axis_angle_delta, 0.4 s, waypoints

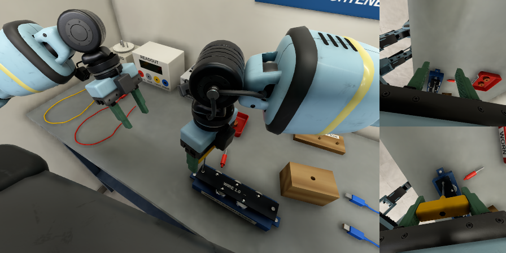R 379 67 143, -1 1 -100, 93 -37 -1, 75. L 416 273 158, -7 -33 -94, 98 -17 -1, 54. Base. Camera 174 27 484, 61 23 -76, 36 -93 0

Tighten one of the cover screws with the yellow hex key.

right rotation: 0.00 0.00 1.00 10.5; gripper: 6.4
left position: 0.0 0.0 0.0; rotation: 0.93 0.18 0.33 0.1
base: 0.0 0.0 0.0
